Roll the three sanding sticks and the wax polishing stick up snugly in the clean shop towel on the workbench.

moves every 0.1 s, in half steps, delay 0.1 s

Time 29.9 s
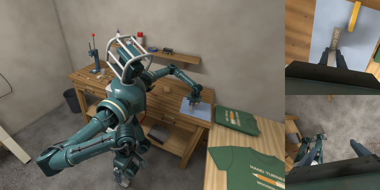C536 R493643322501600500456500410110e425621316 L624694488508598519593500462023e573627536

L549524473
L533526483
L518530495
L508528506
L503522508
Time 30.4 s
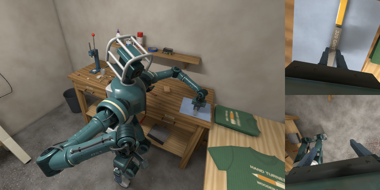C536 R493643322501600500456500410110e425621316 L633702483508598520593500462023e580629526

L502510505
hold
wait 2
L500504500
L500506500500500500523
hold
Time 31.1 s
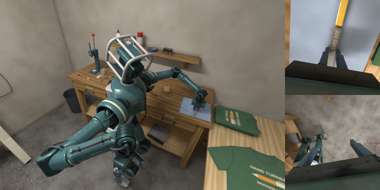C536 R493643322501600500456500410110e425621316 L634704484508598519593500462023e580630526

hold
hold
hold
hold
L500496500
L500478500
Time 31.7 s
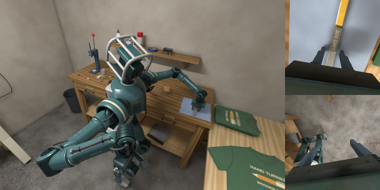C536 R493643322501600500456500410110e425621316 L634704484508598519593500462046e580630526

L500458500e495480506
L499450502
L497450505500500500488
L481458524502502501500
L462464550504504502500
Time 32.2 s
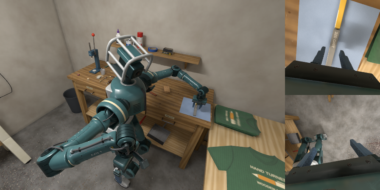C536 R493643322501600500456500410110e426622316 L633694485508598519593499462045e578626528

L442468576504506502500
L431468595505508503500
L424476603505508503500
L423484607505506503500
L422492609505506503500
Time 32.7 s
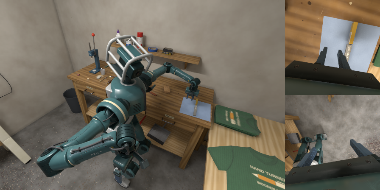C536 R493643322501600500456500410110e426622316 L616685508508597523590502456034e556629551

L424496608505508503500
L423502609505508503500e383538547
L424504608505506503500e382536535
L424508608505506503500e376534526
L423508609507506504500e377526515
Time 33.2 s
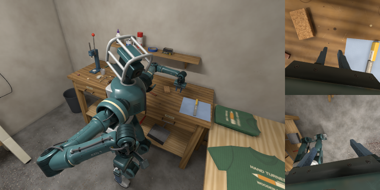C536 R493643322501600500456500410110e426622316 L595685537508596526587506451034e523638563

L426506609506506501500e383520502
L428504609506506501500e385514494
L426502609504506502500e391510486
L428500605504504502500e404504482
L440496589504504500500e427500481
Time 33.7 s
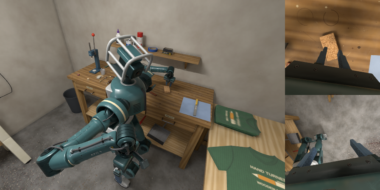C536 R493643322501600500456500410110e425621316 L576686564509595530584509446034e498642562

L454496571504504500500e445498484
L474498539e473496491
L492498512e495500497
hold
hold
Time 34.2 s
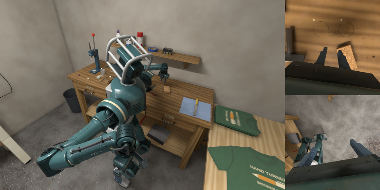C536 R493643322501600500456500410110e426621316 L565685579509594532583511445034e486642558

hold
hold
hold
L501502498
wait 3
B496500501
B487501504
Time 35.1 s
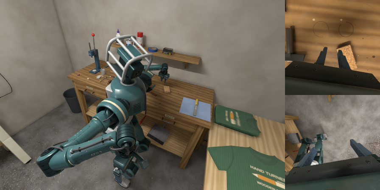C536 R493643322501600500456500410110e426621316 L566685579509594532583511445034e486642558

B473501508
B460502512
B449502516
B443502518
B438502519
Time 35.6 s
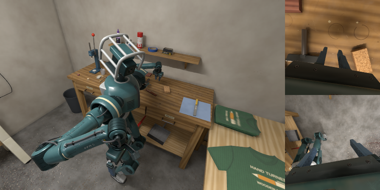C536 R483643330501600500459500409110e416622322 L547685589508594532585511448034e468642566

B440503518
B444503517
B451502516
B460501513
B473501508
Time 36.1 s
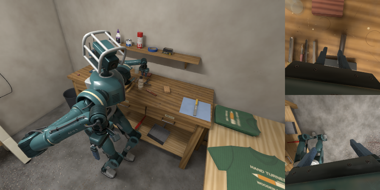C536 R463643345501600500465500406110e396621332 L509685608506594533588511453034e432642580

B487501504
B493501503
B486502505
B472505509
B457507513
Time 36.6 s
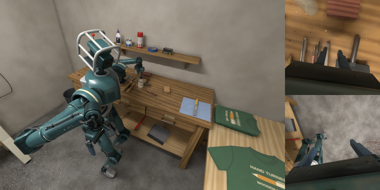C536 R456644350500600500468500405110e388622337 L495685614505594533589511456034e416642585

B447508516
B441509518
B438510519
B440509519
B446508518
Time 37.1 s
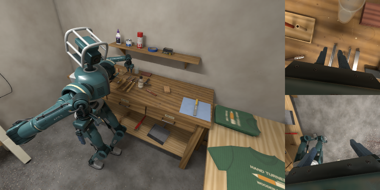C536 R438643365501600500473500404110e373622347 L462685631503594533591511461034e388642596

B453507516
B463506512
B476504507
B489502503
hold
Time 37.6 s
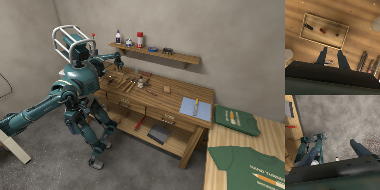C536 R422643377501600500478500402110e358621355 L432685644502594533593510466034e360642605

hold
hold
hold
hold
hold
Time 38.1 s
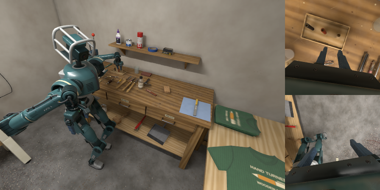C536 R422643377501600500478500402110e358621355 L432685643501594533593511466034e360642605

L479508514501500503500
L455516531501502507500
L432518542502502510500e470496479
L423518547501502512500e464466478
Re500500500 L435514537502502510500e475396488
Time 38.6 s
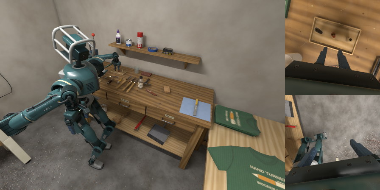C536 R422643377501600500478500402110e358621355 L422688650496594534592516465034e356641602

L452506525503502508500e497354496
L464502518e516360495
L467500517501502503500e526386493
L464502518501502503500e527412491
L455502527501502503500e533422492
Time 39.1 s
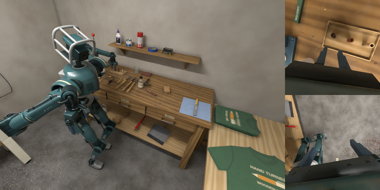C536 R422643377501600500478500402110e358622355 L409690657492593535590522463034e356610600

L436500544503504504500e538424490
L426498564504506502500e534446495
L433500576503508499500e524480505
L446504587504508496500e512514517
L459506596505508494500
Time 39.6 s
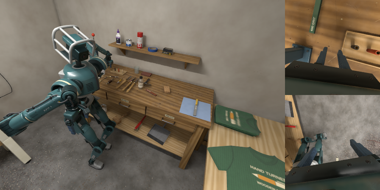C536 R422643377501600500478500402110e358622355 L393690672492592538588524459034e364595599

L469510599504506493500
L477516600504506493500
L485518593504506493500
L490516578503504495500
L495510555
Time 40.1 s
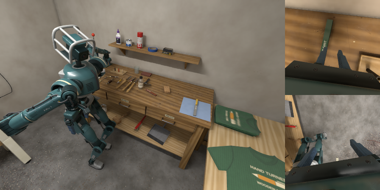C536 R422643377501600500478500402110e358621355 L385693698501591541587520455034e365613607

L499506524
hold
hold
hold
L489510513
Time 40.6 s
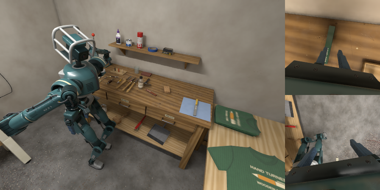C536 R422643377501600500478500402110e358621355 L384694703501591541587519455034e369620611

L479520525
L482526522
L488526514
L494526508
L498522504
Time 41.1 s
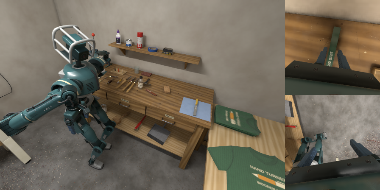C536 R422643377501600500478500402110e358621355 L380700707501591541587519455034e372628613

L500514500
hold
hold
hold
L500502500500500500466
L500500500
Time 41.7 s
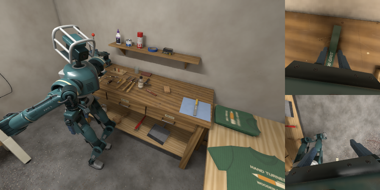C536 R422643377501600500478500402110e358621355 L380702707501591541587519455034e373630613

L504484497
L508464493
L513456482
L521460475
L518474482
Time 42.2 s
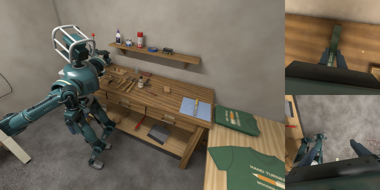C536 R422643377501600500478500402110e358621355 L383695705501591541587520455023e370621611

hold
hold
hold
L507502477503488504500
L515500452505474509500e504434488
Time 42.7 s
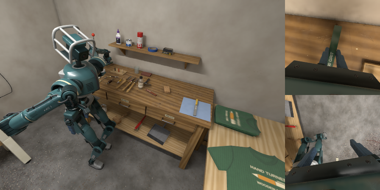C536 R422643377501600500478500402110e358621355 L384693703501591541587519455023e369620611

L519492429507462512500e525406486
L526486417507458512500
L527482409508458511500
L528476407509462509500e562416479
L529472410508466506500e544432475
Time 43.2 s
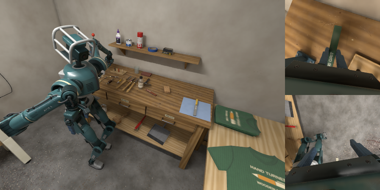C536 R422643377501600500478500402110e358622355 L391690685479587545594530486023e379596607

L530470412505470503500
L535472412503474499500
L539474412502476496500
L542478411501480494500
L542482411498484490500
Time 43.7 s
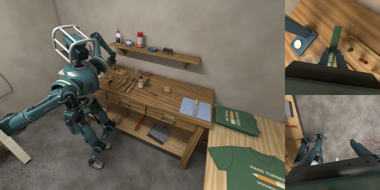C536 R422643377501600500478500402110e358621355 L400683661466584542594532512023e387580599

L546488411496488489500
L548494412497490487500e491486482
L551502411497492487500
L551506416495494487500
L544510430494496490500
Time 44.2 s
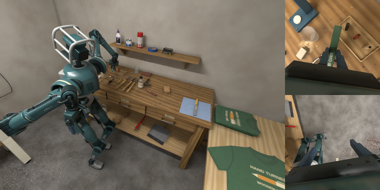C536 R422643377501600500478500402110e358622355 L413681637471588538595522522023e387574593

L535510448495498493500
L520508470
hold
L500500500501500498500
hold
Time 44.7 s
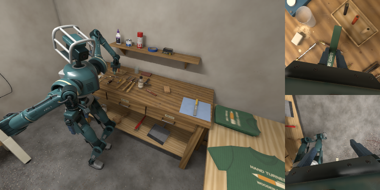C536 R422643377501600500478500402110e358622355 L420683625475590534596518523023e389574594

hold
hold
hold
L502500501
hold
L502500501
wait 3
B502499501
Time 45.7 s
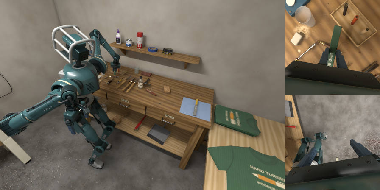C536 R422643377501600500478500402110e358621355 L420683625475590535596517523023e389574594

B505497503
B509494505
B513491508
B518488512
B523485515
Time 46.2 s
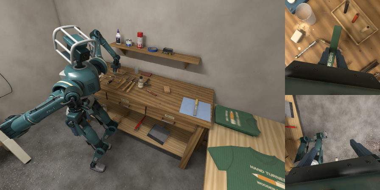C536 R430643373501600500481500402110e366621350 L422683621475591534595517525023e391574589

B528483518
B532480520
B536477522
B540475525
B543474527
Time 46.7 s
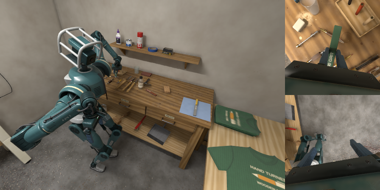C536 R451643364501600500488500401110e386621338 L426683611472591532593517532023e396574578

B547471530
B550469532
B552467533
B555466534
B557465535
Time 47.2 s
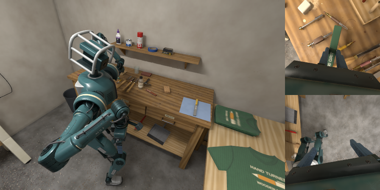C536 R488643352501600500499500400110e425622319 L434683594469590529589517542023e408574559

B559464537
B560463538
B561463539
B561463538
B562463539
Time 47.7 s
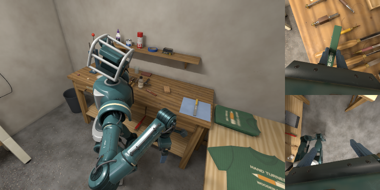C536 R534643344501600500513500401110e476622302 L447683576465590524582517555023e426574538

B561463538
B561463538
B559464537
L500500500 B558464537
B556465536
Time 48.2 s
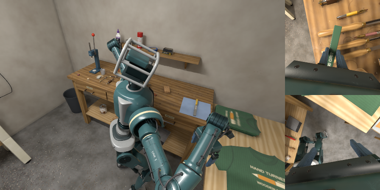C536 R587643342501600500529500404110e541622292 L464683558462590518572517567023e451574515

B554467534
B551469532
B550469531
B547470530
B543473527
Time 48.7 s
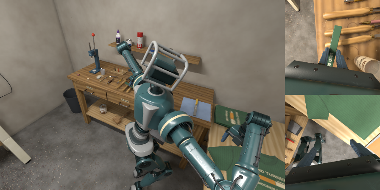C536 R627643346501600500540500408110e588622291 L479683545460590514564517575023e472574501

B538476524
B535478522
B532480520
B527483518
B523485515
